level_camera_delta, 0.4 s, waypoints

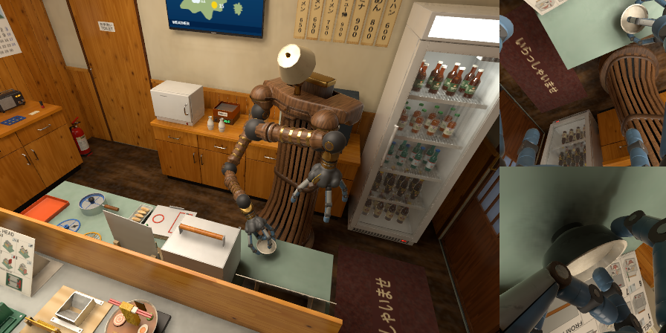R 129 1261 945, 47 74 -49, 49 -67 -55, 0, tips 0 34 122, 59 -1 181, 0 33 179, -59 -1 181. L 320 777 825, 0 100 1, -100 0 -5, 195, tips 0 110 179, 110 0 179, 0 -110 179, -110 0 179. Base. Camera 1319, 2 60 80, 100 -3 0

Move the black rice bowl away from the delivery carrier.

R499498501t500500500i488501498m500500500r512501498 L500500500500500500500 B500500500
